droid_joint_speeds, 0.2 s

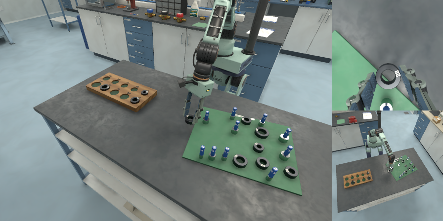R joints -17 46 3 71 -9 54 36, 654 188 76, 17 -4 -99, -21 -98 0, 49. Torso joints 335. Base. Camera 1169 498 617, -57 -50 -65, -66 75 -1

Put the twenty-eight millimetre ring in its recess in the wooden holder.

[0.39, -0.11, 0.00, 0.15, 0.05, -0.09, -0.40, 0.71, 0.000, 0.000, 0.000, 0.00]
